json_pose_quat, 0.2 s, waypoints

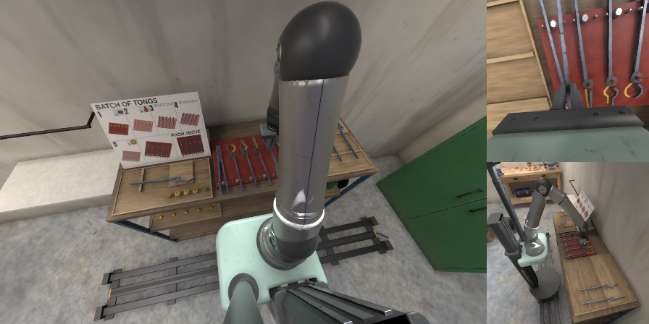R 438 -76 86, 0 -1 -100, 6 100 -1, 9. Base. Camera 0 137 685, 52 -10 -85, -19 -98 0
{"arm": {"position": [0.438, -0.076, 0.086], "rotation": [0.001, -0.032, -0.999, 0.003], "gripper": 0.009}, "base": [0.000, 0.000, 0.000]}

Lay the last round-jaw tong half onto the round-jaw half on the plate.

{"arm": {"position": [0.428, 0.022, 0.087], "rotation": [0.001, -0.030, -1.000, 0.002], "gripper": 0.000}, "base": [0.000, -0.001, 0.000]}
